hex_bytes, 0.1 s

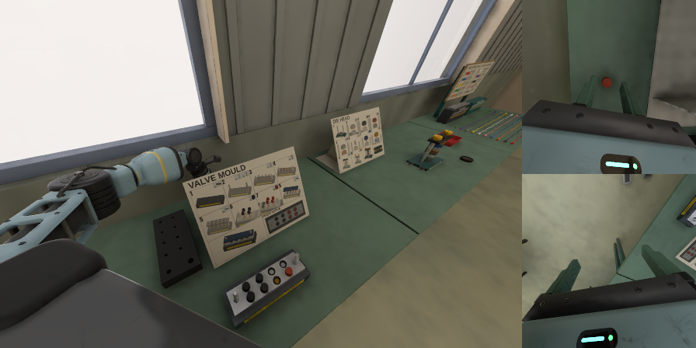R 466 197 49, 0 100 0, -94 0 34, 110. L -202 544 573, 32 94 11, 35 -1 -94, 41. Base. Head 20 38. Camera 599, 0 61 79, 100 0 0

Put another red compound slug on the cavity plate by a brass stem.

8008008008008008000007F98098108008008009FF800800800800800
